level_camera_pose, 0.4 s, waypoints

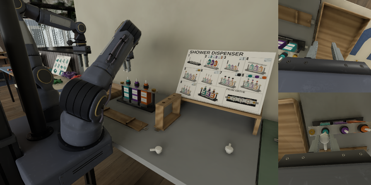R -84 203 1018, 11 99 13, 77 0 -63, 26. L -364 164 988, 1 100 0, -88 0 48, 38. Base. Camera 444, -1 35 94, 100 2 0
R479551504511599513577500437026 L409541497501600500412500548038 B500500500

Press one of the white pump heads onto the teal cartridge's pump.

R479553504511599513577500437016
